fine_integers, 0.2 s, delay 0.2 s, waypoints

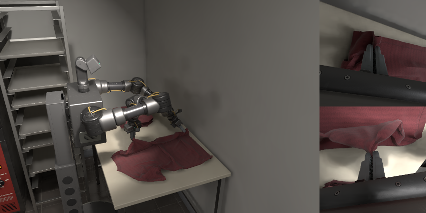R 329 0 139, 1 20 -98, -94 -33 -8, 3. L 750 82 61, 59 -18 -79, 2 -97 24, 3. Base. Camera -16 -1478 1079, 31 85 -43, 94 -34 1
32876,-31,13870,-24247,17047,1615,348,74956,8181,6124,27731,1342,8979,273,0,0,0

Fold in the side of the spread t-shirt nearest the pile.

31943,6470,16806,-22880,17874,2445,551,74703,9879,6970,27866,1353,8987,524,-6,0,5
